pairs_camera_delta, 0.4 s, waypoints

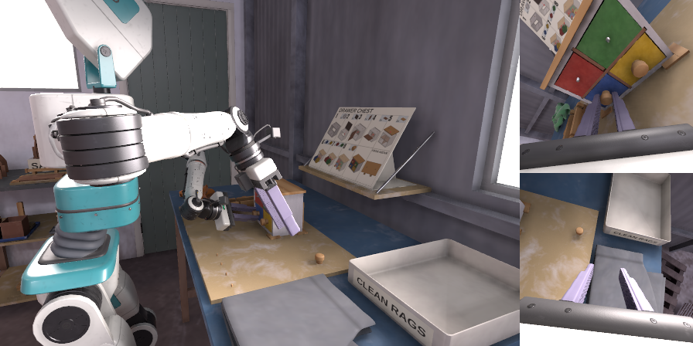R 60 119 675, 47 85 23, 35 5 -93, 55. L -25 153 1116, 74 16 65, 27 82 -50, 25. Base. Camera 448, 0 -98 -22

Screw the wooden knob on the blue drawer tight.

R: position x=+0 y=+0 z=+0 rotation rx=+0.0 ry=+0.0 rz=+0.0 | L: position x=+1 y=+1 z=+1 rotation rx=+6.5 ry=-0.5 rz=+3.1 grip=+15
